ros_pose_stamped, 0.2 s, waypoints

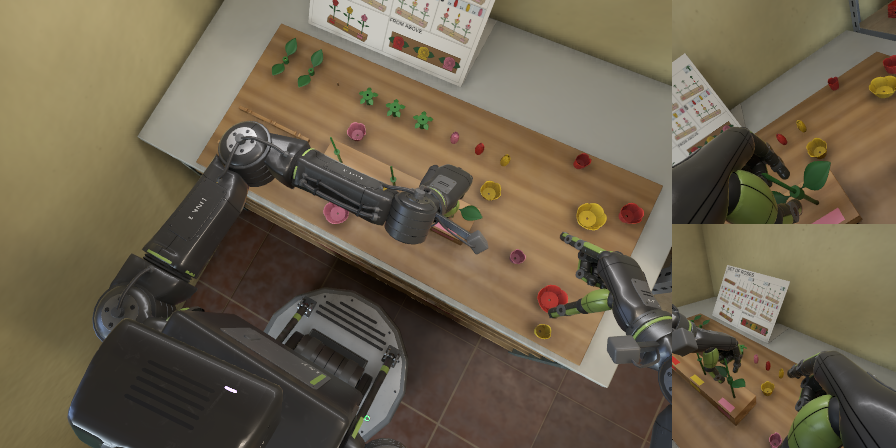R 419 -318 277, -9 53 -84, 95 30 8, 72, tips 15 -12 123, 16 105 124, 6 44 74, -10 40 66, -22 39 60. L 483 -124 148, 0 -13 -99, -100 4 -1, 13, tips 15 -27 125, 15 -67 125, 6 -44 73, -10 -41 66, -22 -39 60. Base. Camera 231 -142 1017, 12 22 -97, 49 -86 -14
right_pose: {position: {x: 0.4194, y: -0.3181, z: 0.2771}, orientation: {x: -0.560, y: -0.780, z: -0.195, w: 0.199}}
right_gripper: {position: 0.0718}
right_thumb: {thumb_x: 0.0151, thumb_y: -0.0123, thumb_z: 0.1230}
right_index: {index_x: 0.0156, index_y: 0.1055, index_z: 0.1238}
right_middle: {middle_x: 0.0059, middle_y: 0.0436, middle_z: 0.0743}
right_ring: {ring_x: -0.0102, ring_y: 0.0405, ring_z: 0.0659}
right_little: {little_x: -0.0216, little_y: 0.0391, little_z: 0.0598}
left_pose: {position: {x: 0.4829, y: -0.1243, z: 0.1482}, orientation: {x: 0.693, y: -0.718, z: 0.048, w: 0.043}}
left_gripper: {position: 0.0133}
left_thumb: {thumb_x: 0.0147, thumb_y: -0.0270, thumb_z: 0.1245}
left_index: {index_x: 0.0154, index_y: -0.0666, index_z: 0.1252}
left_middle: {middle_x: 0.0062, middle_y: -0.0441, middle_z: 0.0729}
left_ring: {ring_x: -0.0096, ring_y: -0.0407, ring_z: 0.0659}
left_little: {little_x: -0.0216, little_y: -0.0388, little_z: 0.0599}
base: {forward: 0.0000, left: 0.0000, turn_left: 0.000}

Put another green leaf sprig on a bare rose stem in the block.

right_pose: {position: {x: 0.4192, y: -0.3175, z: 0.2774}, orientation: {x: -0.563, y: -0.780, z: -0.192, w: 0.197}}
right_gripper: {position: 0.0708}
right_thumb: {thumb_x: 0.0149, thumb_y: -0.0120, thumb_z: 0.1231}
right_index: {index_x: 0.0158, index_y: 0.1056, index_z: 0.1242}
right_middle: {middle_x: 0.0059, middle_y: 0.0436, middle_z: 0.0742}
right_ring: {ring_x: -0.0102, ring_y: 0.0398, ring_z: 0.0660}
right_little: {little_x: -0.0208, little_y: 0.0387, little_z: 0.0594}
left_pose: {position: {x: 0.4946, y: -0.0947, z: 0.1951}, orientation: {x: 0.693, y: -0.718, z: 0.047, w: 0.043}}
left_gripper: {position: 0.0138}
left_thumb: {thumb_x: 0.0146, thumb_y: -0.0263, thumb_z: 0.1238}
left_index: {index_x: 0.0153, index_y: -0.0683, index_z: 0.1252}
left_middle: {middle_x: 0.0062, middle_y: -0.0434, middle_z: 0.0735}
left_ring: {ring_x: -0.0096, ring_y: -0.0405, ring_z: 0.0655}
left_little: {little_x: -0.0215, little_y: -0.0387, little_z: 0.0599}
base: {forward: -0.0001, left: 0.0002, turn_left: 0.000}
